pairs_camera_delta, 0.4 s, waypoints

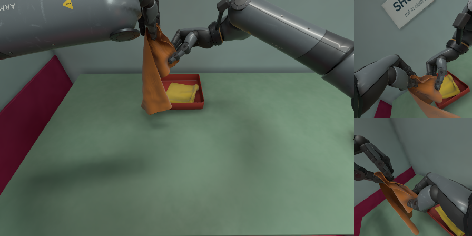R -22 -187 507, -68 73 6, -58 -59 56, 0, tips 16 35 124, 24 51 125, 6 50 125, -13 48 121. L -61 -227 432, 6 40 91, -4 92 -40, 0, tips 16 -40 125, 24 -53 126, 6 -53 126, -13 -48 121. Base. Head 0 49. Camera 537, 0 -66 -75

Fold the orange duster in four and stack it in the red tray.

R: position x=+20 y=-6 z=-9 rotation rx=+4.1 ry=+12.0 rz=-1.8 thumb thumb_x=+3 thumb_y=+22 thumb_z=-9 index index_x=-1 index_y=-13 index_z=-6 middle middle_x=+0 middle_y=-8 middle_z=-4 ring ring_x=+0 ring_y=+0 ring_z=+0 | L: position x=+3 y=+0 z=+1 rotation rx=-3.7 ry=+8.7 rz=-6.4 thumb thumb_x=+4 thumb_y=-25 thumb_z=-10 index index_x=-1 index_y=+16 index_z=-6 middle middle_x=+0 middle_y=+9 middle_z=-5 ring ring_x=+0 ring_y=+0 ring_z=+1 | base forward=+0 left=+0 turn_left=+0.0
